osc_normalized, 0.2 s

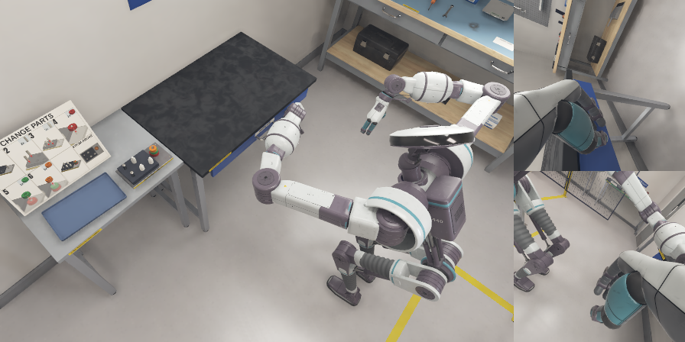R 426 -351 845, 1 0 -100, 0 100 0, 23, tips 21 37 153, 30 79 154, 6 80 154. L 831 -189 758, 57 0 -82, -1 100 -1, 10, tips 22 -43 153, 30 -73 155, 5 -73 154. Base. Camera 185 928 2158, 31 -44 -84, -75 -66 7

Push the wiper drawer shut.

[0.000, 0.000, 0.000, 0.000, 0.000, 0.000, 0.62, 0.000, 0.000, 0.000, 0.000, 0.000, 0.000, 0.000, 0.000, 0.000, 0.017, -0.001, 0.000, 0.000, 0.000, 0.000, 0.83, 0.000, 0.000, 0.000, 0.000, 0.000, 0.000, 0.000, 0.000, 0.000, 0.000, 0.000, 0.000]
